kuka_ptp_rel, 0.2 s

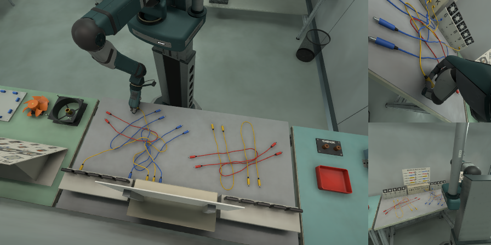R joints -1 78 134 -70 -15, 358 13 -3, 4 -15 -99, 97 23 1, 1, tips 18 34 106, 18 57 108, 7 44 68. Torso joints 867. Base. Camera 710 534 943, -38 -22 -90, -48 88 -1

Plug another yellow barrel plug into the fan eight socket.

PTP_REL {A1 -0.57, A2 0.91, A3 -0.03, A4 -2.77, A5 -12.92}
GRIP(0.5)
